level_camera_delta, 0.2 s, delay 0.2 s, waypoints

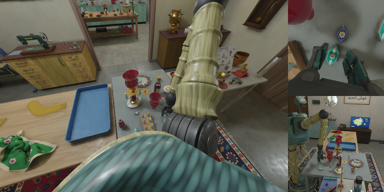R 201 758 439, 1 100 1, 98 -1 -18, 55. Base. Head -48 49. Camera 817, 0 76 65, 100 0 0

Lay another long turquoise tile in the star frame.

R494517493500502500500 B500500500 E501500
